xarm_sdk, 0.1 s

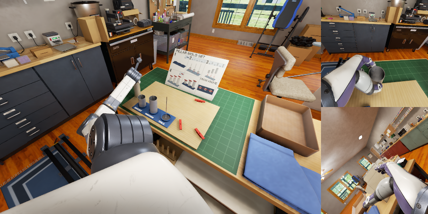R 471 -401 317, 60 80 3, 78 -60 18, 96, tips 15 -12 123, 21 106 124, 4 106 125, -13 107 122, -28 104 102. L 239 842 146, 50 41 -76, 64 -77 0, 45, tips 16 -15 124, 24 -75 125, 6 -75 125, -10 -40 63, -21 -40 58. Base. Head 65 44. Camera 84 75 626, 30 65 -69, 91 -42 0
right.set_servo_cartesian([471.5, -400.9, 316.8, 80.8, -79.2, 152.1])
right.set_gripper_position(850)
right.move_thumb(14.9, -12.0, 123.1)
right.move_index(21.1, 105.6, 124.2)
right.move_middle(3.9, 106.3, 125.3)
right.move_ring(-12.6, 106.7, 121.6)
right.move_little(-28.1, 104.4, 102.2)
left.set_servo_cartesian([238.9, 842.1, 146.3, 180.0, -40.2, 39.9])
left.set_gripper_position(401)
left.move_thumb(15.5, -14.8, 124.3)
left.move_index(23.7, -74.7, 125.3)
left.move_middle(6.4, -75.4, 125.2)
left.move_ring(-10.1, -40.2, 63.2)
left.move_little(-21.4, -39.6, 57.5)
base.move(0.0, 0.0, 0.0)
head.move(65.3, 43.9)

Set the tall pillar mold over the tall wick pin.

right.set_servo_cartesian([471.5, -401.1, 316.8, 80.7, -79.2, 152.2])
left.set_servo_cartesian([240.1, 839.3, 163.0, 180.0, -40.2, 39.6])
left.set_gripper_position(271)
left.move_thumb(16.3, -28.0, 122.7)
left.move_index(22.8, -68.4, 124.4)
left.move_middle(6.4, -67.9, 123.4)
left.move_ring(-10.1, -40.3, 61.3)
left.move_little(-20.2, -39.6, 56.0)
base.move(-0.1, 0.2, 0.0)
